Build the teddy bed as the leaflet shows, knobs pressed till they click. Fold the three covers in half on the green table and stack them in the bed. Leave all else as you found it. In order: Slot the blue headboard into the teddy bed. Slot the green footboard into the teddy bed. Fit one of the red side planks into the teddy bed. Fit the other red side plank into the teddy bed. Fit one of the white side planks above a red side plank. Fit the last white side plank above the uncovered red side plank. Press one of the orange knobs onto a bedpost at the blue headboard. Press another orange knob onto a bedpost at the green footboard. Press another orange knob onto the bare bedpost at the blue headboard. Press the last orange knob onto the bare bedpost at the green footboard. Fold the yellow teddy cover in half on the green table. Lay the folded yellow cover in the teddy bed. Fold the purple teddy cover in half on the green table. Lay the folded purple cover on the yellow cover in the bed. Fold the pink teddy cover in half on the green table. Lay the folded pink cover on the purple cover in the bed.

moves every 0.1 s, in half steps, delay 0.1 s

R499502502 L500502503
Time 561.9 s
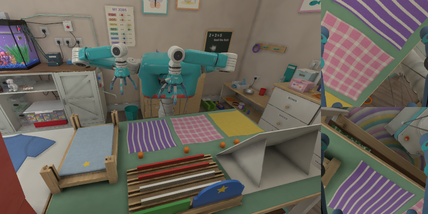C530 R448585453500600499600500506126t500427623i572500623m500572623r428500623e382549479 L520585424500600501400500493126t500573623i573500623m500427623r427500623e588544443

R500496503 L500496503
R500482503e502488497 L499482502e499480504
R500466503e501476496 L499464502e498464506
R500454503e502466497 L500452503e497452505
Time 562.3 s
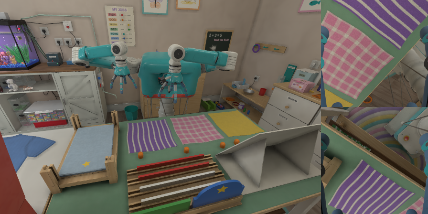C530 R448582453500600499600500506126t500427623i572500623m500572623r428500623e382548479 L520582424500600501400500493126t500573623i573500623m500427623r427500623e588542443

R500452503e502462497 L500452503e497454508
R500460500e501466498 L502460501e498460506
R500468500e501470498 L500468500e499464504
R499466502e501468498 L499466502e499462504
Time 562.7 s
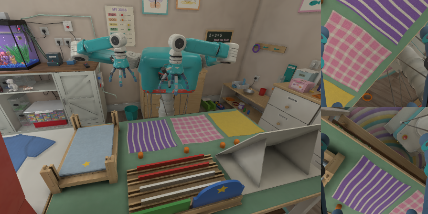C530 R448572453500600499600500506126t500427623i572500623m500572623r428500623e383540478 L520571424500600501400500493126t500573623i573500623m500427623r427500623e588533445

R499466502e500464500 L499466502e499460504
R502474501e499464502 L499474502e500462503
R502488501e501480498 L502490501
hold
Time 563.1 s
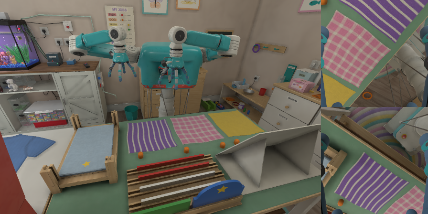C530 R448565453500600499600500506126t500427623i572500623m500572623r428500623e383533478 L520565424500600501400500493126t500573623i573500623m500427623r427500623e587524446

hold
L499498502
hold
hold
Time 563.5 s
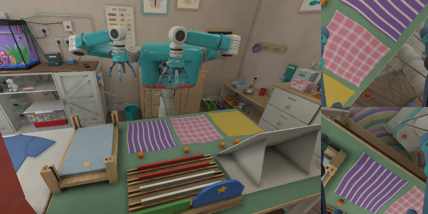C530 R448565453500600499600500506126t500427623i572500623m500572623r428500623e383533478 L520565424500600501400500493126t500573623i573500623m500427623r427500623e588524446

B499500496
B498500487
B497500474
B495499463
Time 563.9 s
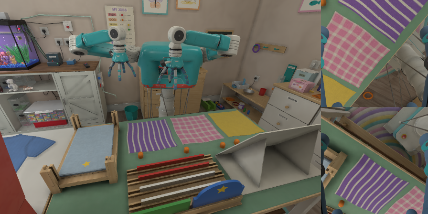C530 R447565455500600500600500504126t500427623i572500623m500572623r428500623e382532480 L518565425500600501400500496126t500573623i573500623m500427623r427500623e587524445

R498502503 L498500503 B493498454
B492497445
R499502502 L497502500 B491496435
R499502502 B490494427
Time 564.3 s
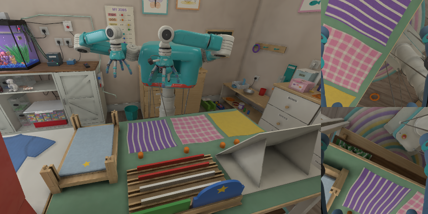C530 R439565469500600499600500490126t500427623i572500623m500572623r428500623e379532500 L505565429500600501400500509126t500573623i573500623m500427623r427500623e577524440

B489492420
B489490414
R499502502 L500502500 B490488407
B490487403
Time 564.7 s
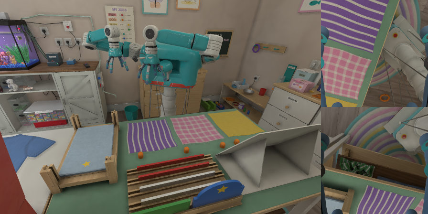C530 R431565491500600499596500471126t500427623i572500623m500572623r428500623e378532532 L488565439500600501404500528126t500573623i573500623m500427623r427500623e562524436

B491484405
L500502500 B492482408
B493480412
B494478422
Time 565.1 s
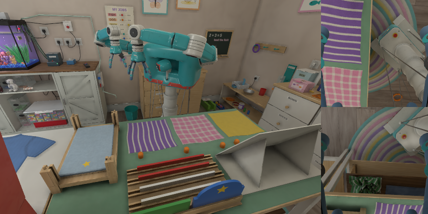C530 R427565516500600499587500451126t500427623i572500623m500572623r428500623e385532569 L470565452500600500413500549126t500573623i573500623m500427623r427500623e541524433

B495476433
L501502498 B496474446
R500502497 B496472458
B497471471
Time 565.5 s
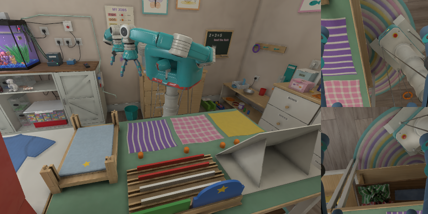C530 R426565533500600499578500437126t500427623i572500623m500572623r428500623e394532594 L459565463500600500422500563126t500573623i573500623m500427623r427500623e525524433

B498470483
R500502500 L502502501 B504469489
L503500500 B514468483
L497502500 B527467483
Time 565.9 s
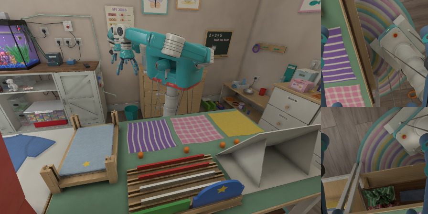C530 R426565540499600499572500430126t500427623i572500623m500572623r428500623e400532604 L453564468500600500428500570126t500573623i573500623m500427623r427500623e516524432

B538468476
B547468463
B554467455
R496504502 B556466451
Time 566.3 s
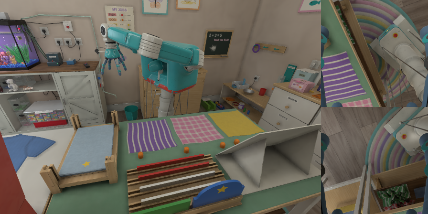C530 R413565542499600500561500421126t500427623i572500623m500572623r428500623e398532609 L429564467500600500439500579126t500573623i573500623m500427623r427500623e489524423

B556465451
B552463457
B545462469
B534461482
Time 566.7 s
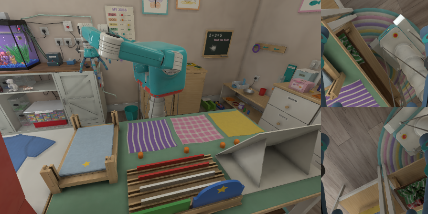C530 R398565547499600500544500410126t500427623i572500623m500572623r428500623e397532617 L399565470501600500456500590126t500573623i573500623m500427623r427500623e449524416

B521460496
B508458512
R506500502
R504500498
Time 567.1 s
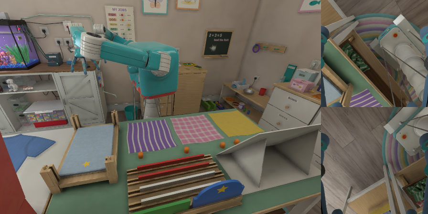C530 R391565546499600500541500409126t500427623i572500623m500572623r428500623e392532616 L390565469501600500459500591126t500573623i573500623m500427623r427500623e433524413

hold
hold
hold
hold
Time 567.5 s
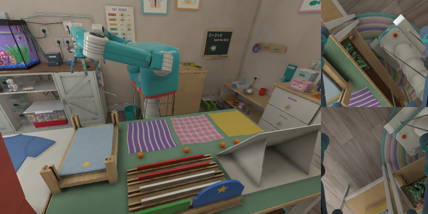C530 R391565545499600500542500409126t500427623i572500623m500572623r428500623e391532615 L390565468501600500458500591126t500573623i573500623m500427623r427500623e434524412

hold
hold
hold
L504500488500496500500t500496500i496500500m500504500r504500500 B500500500
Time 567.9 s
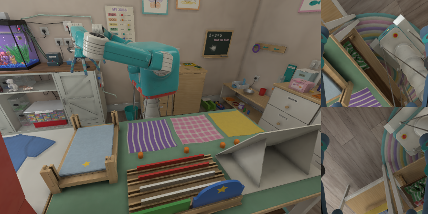C530 R391565545500600500542500409126t500427623i572500623m500572623r428500623e391532615 L390565468501600500458500591126t500573623i573500623m500427623r427500623e434524413

L505500472500492500500t500488500i488500500m500512500r512500500
L501502450500486500500t500488500i488500500m500512500r512500500
R507502505 L505498445500482500500t500490500i489500500m500511500r511500500
R510502497497498500500e501490498 L512494435499478502500t500493500i489500500m500511500r511500500
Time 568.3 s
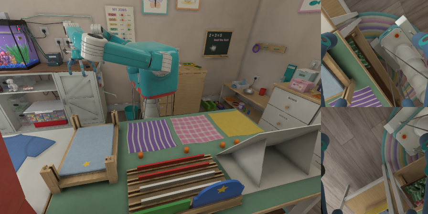C530 R390566544500600500542500409126t500427623i572500623m500572623r428500623e390532614 L389565460501600500451500587109t500561623i561500624m500439624r439500624e435524407

R503506475494494501500e491494489 L507500417500476500500t500495500i489500500m500511500r511500500
R501508454490490500500e477504474 L504502407500474500500t500495500i489500500m500511500r511500500
R505512445487488501500e468512463 L507500414500474500500t500495500i489500500m500511500r511500500
R510514434486486500500 L509498418500474500500t500493500i489500500m500511500r511500500
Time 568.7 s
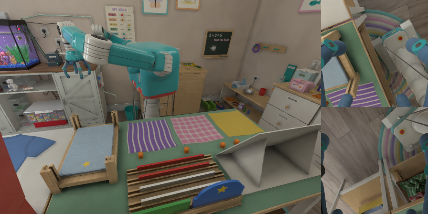C530 R391567538500600494547495412126t500427623i572500623m500572623r428500623e389532612 L391564442500600500436500577090t500554624i549500623m500451623r451500623e442524396

R510514424484482501500 L510498416500472500500t500492500i488500500m500512500r512500500
R506516419483482500500 L507500417500472500500t500491500i488500500m500512500r512500500
R508516420483482500500 L508502420498474499500t500491500i488500500m500512500r512500500
R511516422482482502500 L508500423497474500500t500490500i494500500m500506500r506500500
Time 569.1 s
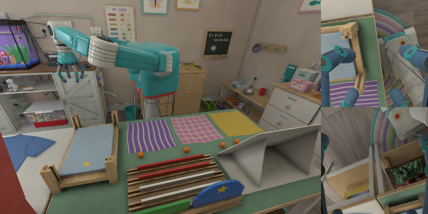C530 R393570521501599483557485419126t500427623i572500623m500572623r428500623e380537600 L393564424500600501421500562068t500545624i536500624m500464624r464500624e450525385

R510516419482482502500 L509500421499474502500t500488500i495500500m500505500r505500500
R508516420482482502500 L514502422500476500500t500493499i498500499m500502499r502500499
R509516421483482500500 L518502422500476500500t500489497i482500494m500518494r518500494
R509516421483482500500 L527502424500476500500t500496500i499500500m500501500r501500500
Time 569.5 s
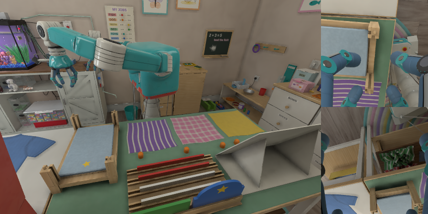C530 R395573503504595470568476431126t500427623i572500623m500572623r428500623e373543587 L395564407500600500411500546050t500533623i530500623m500470623r470500623e458525378

R509516421482482502500 L534502424500478500500t500490498i487500496m500513496r513500496
R509516421482482502500 L541504424500478500500t500500501i507500502m500493502r493500502
R508516423483482500500 L546504425500476500500
R509516421483482500500 L550504425500476500500
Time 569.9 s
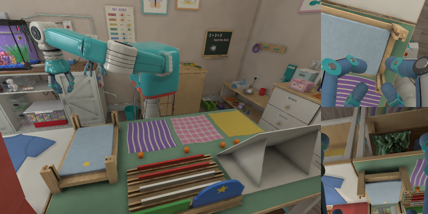C530 R397576485508591459577468445126t500427623i572500623m500572623r428500623e370550574 L402564390500600500404500529036t500527622i523500621m500477621r477500621e469526371

R508516423482482502500 L554504428500476500500
R508514430483484500500 L558504431500478500500
R508512440486486500500 L560504432498478499500
R507510456489490502500 L562506436498476499500e566492486
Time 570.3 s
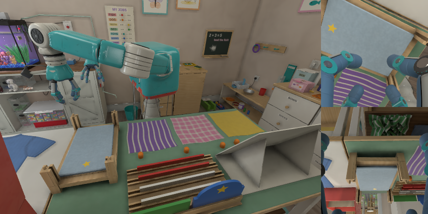C530 R398578468515585450583462460126t500427623i572500623m500572623r428500623e370556562 L414565374500600500401500512044t500529623i529500623m500471623r471500623e483527365

R505508469492494501500 L564506437500476500500
R503504485 L563504439500476500500
L563506442500476500500
L561506445500478500500
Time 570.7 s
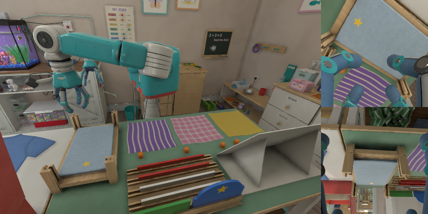C530 R399580462516583447585461465126t500427623i572500623m500572623r428500623e371558557 L428566359500600500400500493045t500529623i529500623m500471623r471500623e497526362

L560506449500480500500
L560504449500480500500
L564506447500482500500
L567508450500482500500
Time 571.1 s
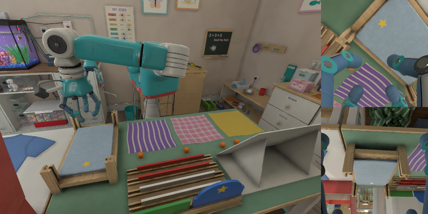C530 R399579462516583446585461465126t500427623i572500623m500572623r428500623e371558557 L443567346500600500403500476045t500529623i529500623m500471623r471500623e512526362

L570508449500482500500
L575508450500482500500
L575508453500482500500
L576510455500482500500
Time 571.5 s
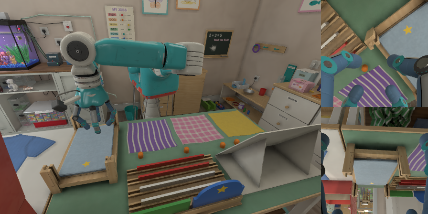C530 R399579462516583446585461465126t500427623i572500623m500572623r428500623e371558558 L457568336500600500407500464045t500529623i529500623m500471623r471500623e521525364

L577510457498482499500
L582510457498482499500
L581512462500482500500
L580512466500482500500
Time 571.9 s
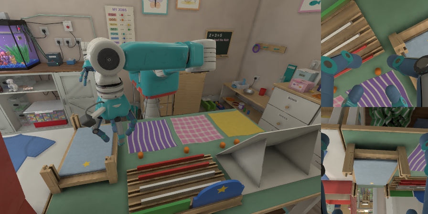C530 R399579462516583447585461465126t500427623i572500623m500572623r428500623e371558558 L474570327500600500412500452045t500529623i529500623m500471623r471500623e532523367

L580512470500482500500
L582512474500482500500
L583512480500482500500e537494524
L580512488500482500500e539498525
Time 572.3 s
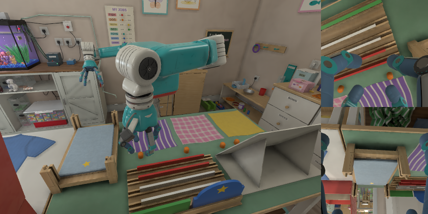C530 R399579462516583447585461465126t500427623i572500623m500572623r428500623e371558558 L491572320500600500420500440045t500529623i529500623m500471623r471500623e540521372

L578512494500482500500
L581514496500484500500
L580516498500486500500
L582516499500486500500
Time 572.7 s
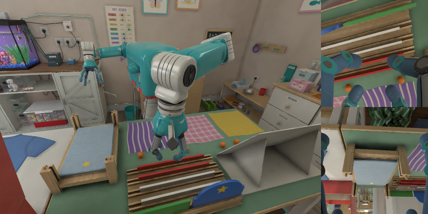C530 R399579462516583446585461465126t500427623i572500623m500572623r428500623e371558557 L509575319500600500428500430045t500529623i529500623m500471623r471500623e549520378

L582518499500486500500
L583518500498486499500
L582520502498486499500
L584520503500486500500e524502522
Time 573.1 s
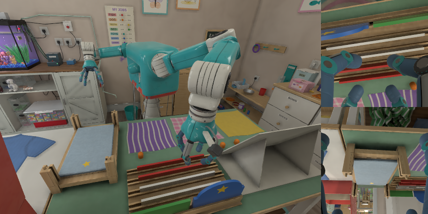C530 R399579462516583447585461465126t500427623i572500623m500572623r428500623e371558557 L527578319500600500436500423045t500529623i529500623m500471623r471500623e555518384

L584520503500486500500e522506521
L577520503500486500500e517504517
L567518503500488500500
L550512501500492500500
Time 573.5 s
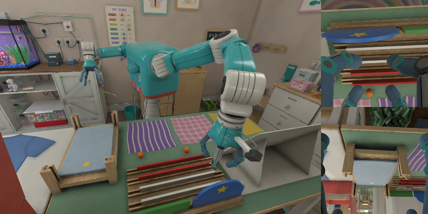C530 R399579462516583447585461465126t500427623i572500623m500572623r428500623e371559557 L544582319500600500445500417045t500529623i529500623m500471623r471500623e559518389

L536510501500494500500
L516506502
hold
hold
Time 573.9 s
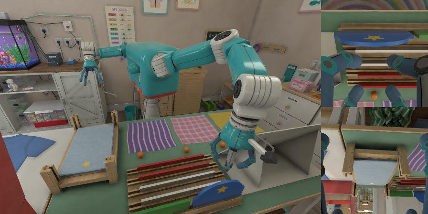C530 R399579462516583446585461465126t500427623i572500623m500572623r428500623e371558557 L550584319500600500448500415045t500529623i529500623m500471623r471500623e561519390

hold
hold
L502504501
R502502501
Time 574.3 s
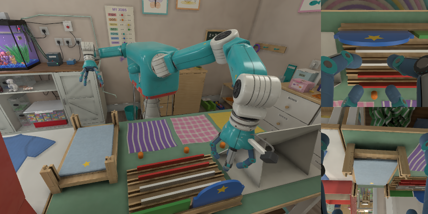C530 R399579462516583447585461465126t500427623i572500623m500572623r428500623e371559557 L550584319500600500448500415045t500529623i529500623m500471623r471500623e561518390

hold
hold
L501508498
L502516494
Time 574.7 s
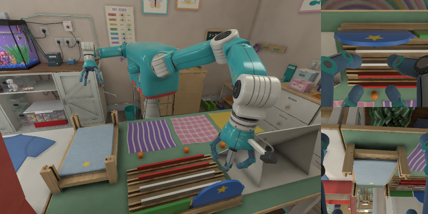C530 R399579462516583446585461465126t500427623i572500623m500572623r428500623e371559557 L550584319500600500448500415045t500529623i529500623m500471623r471500623e561518390

L501526491
L503534492
L504540491
L504544491
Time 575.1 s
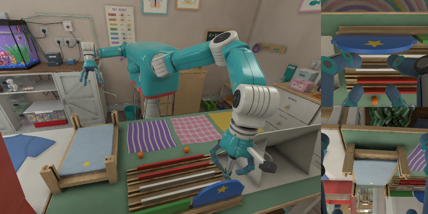C530 R399580462516583447585461465126t500427623i572500623m500572623r428500623e371559557 L551590318500600500448500415045t500529623i529500623m500471623r471500623e559520388

L502546494
L501548496
L501548498
L501546498e495514489
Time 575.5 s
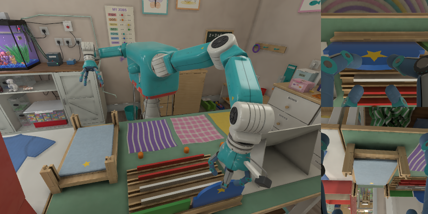C530 R399579462516583446585461465126t500427623i572500623m500572623r428500623e371559557 L551600316500600500448500415045t500529623i529500623m500471623r471500623e557522384

L500542500e497514490
L501538498
L503528500
L500520500
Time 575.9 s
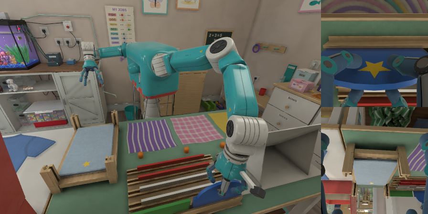C530 R399579462516583446585461465126t500427623i572500623m500572623r428500623e371558557 L551608316500600500448500415045t500529623i529500623m500471623r471500623e556525382

hold
hold
L502502501
hold
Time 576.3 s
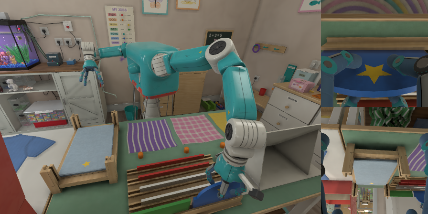C530 R399580462516583447585461465126t500427623i572500623m500572623r428500623e371559557 L551610316500600500448500415045t500529623i529500623m500471623r471500623e555525381

hold
hold
Lt500496500i496500500m500504500r504500500
hold
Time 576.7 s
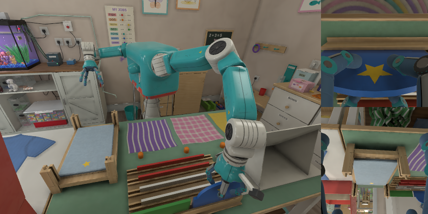C530 R399580462516583447585461465126t500427623i572500623m500572623r428500623e371559557 L551610316500600500448500415044t500529623i529500623m500471623r471500623e555525381

Lt500496500i496500500m500504500r504500500
Lt500496500i496500500m500504500r504500500
Lt500496500i496500500m500504500r504500500
Lt500496500i496500500m500504500r504500500
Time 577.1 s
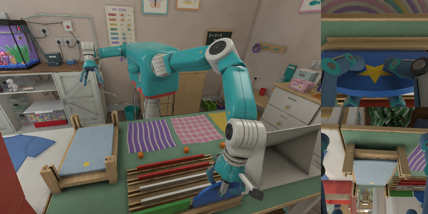C530 R399580462516583447585461465126t500427623i572500623m500572623r428500623e371559557 L551610316500600500448500415035t500524623i524500623m500476623r476500623e555525381

Lt500496500i496500500m500504500r504500500
Lt500496500i496500500m500504500r504500500
Lt500496500i496500500m500504500r504500500
Lt500496500i495500500m500505500r504500500
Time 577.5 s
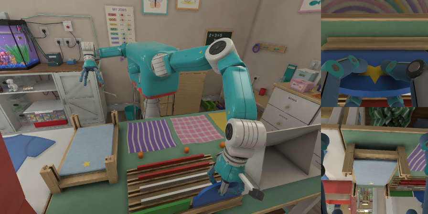C530 R399579462516583447585461465126t500427623i572500623m500572623r428500623e371559557 L551610316500600500448500415025t500519623i520500623m500480623r480500623e555525381

Lt500496500i495500500m500505500r505500500
Lt500496500i495500500m500505500r505500500
Lt500496500i495500500m500505500r505500500
Lt500496500i495500500m500505500r505500500
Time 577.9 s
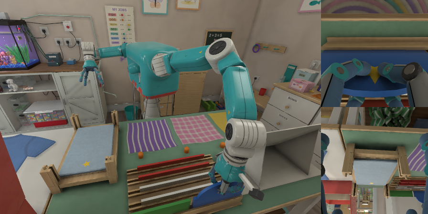C530 R399579462516583447585461465126t500427623i572500623m500572623r428500623e371559557 L551610316500600500448500415016t500514623i515500623m500485623r485500623e555525381

Lt500501500i495500500m500501500r501500500
Lt500492496i488500494m500512494r512500494
Lt500478485i470500476m500531476r531500476
Lt500468472i459500455m500542455r542500456
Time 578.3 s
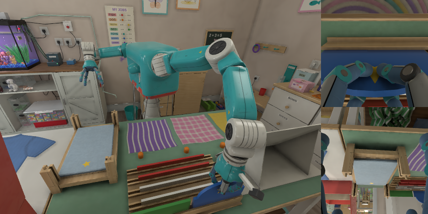C530 R399580462516583447585461465126t500427623i572500623m500572623r428500623e371559557 L551610316500600500448500415011t500512623i512500623m500488623r488500623e555525381

Lt500467469i459500450m500542450r542500451
Lt500469470
Lt500470472
hold
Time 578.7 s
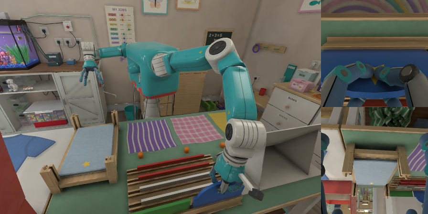C530 R399579462516583447585461465126t500427623i572500623m500572623r428500623e371559557 L551610316500600500448500415007t500509621i511500622m500489622r489500622e555525381

hold
L500486500
L500470500
L503462500
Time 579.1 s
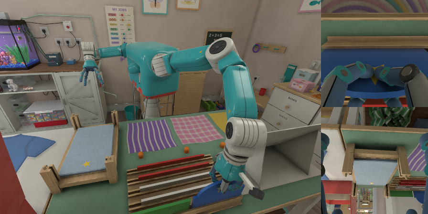C530 R399580462516583447585461465126t500427623i572500623m500572623r428500623e371559557 L551608316500600501448500415007t500509621i511500622m500489622r489500622e555525381

L503462500
L501464498
L502466501
L502468501
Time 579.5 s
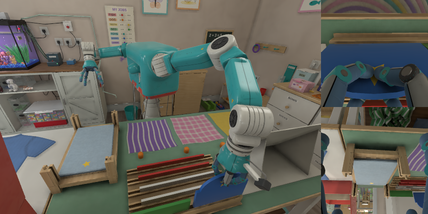C530 R399580462516583447585461465126t500427623i572500623m500572623r428500623e371559557 L551599316500600500448500415007t500509621i510500622m500489622r489500622e557523384

L500466500
L502456501e509494511
L502444501t500471474e510494514
L502442501
